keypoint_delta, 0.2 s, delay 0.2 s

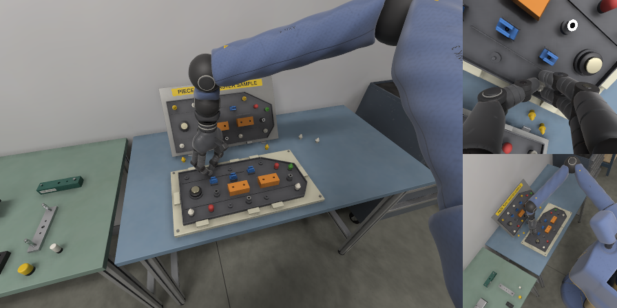R -86 552 510, -6 100 -5, -71 -8 -70, 0, tips 0 -12 177, 15 7 177, -15 12 178. Head -2 43. Camera 595, 0 68 73, 100 0 0

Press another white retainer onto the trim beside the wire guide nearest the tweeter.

R500508500500501500500501500t500503499i500500501m500494497
